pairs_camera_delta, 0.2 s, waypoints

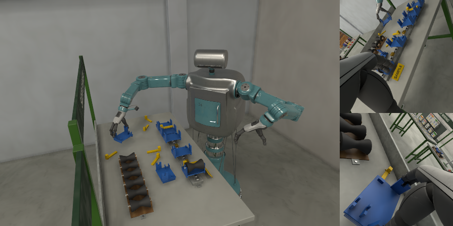R -325 125 1562, 5 91 41, -58 36 -73, 96, tips 15 -20 120, 21 112 122, 4 102 125. L 407 150 1203, 5 91 42, 96 7 -27, 96, tips 15 22 118, 21 -115 119, 5 -115 120. Base. Camera 849, -5 -91 -42

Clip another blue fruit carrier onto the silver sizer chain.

R: position x=+36 y=-6 z=-16 rotation rx=-0.5 ry=-12.5 rz=-6.2 grip=-1 thumb thumb_x=+1 thumb_y=+17 thumb_z=+6 index index_x=-1 index_y=-13 index_z=+5 middle middle_x=+1 middle_y=-4 middle_z=+1 | L: position x=+0 y=+0 z=+0 thumb thumb_x=+0 thumb_y=+0 thumb_z=+0 index index_x=+0 index_y=+0 index_z=+0 | base forward=+0 left=+0 turn_left=+0.0
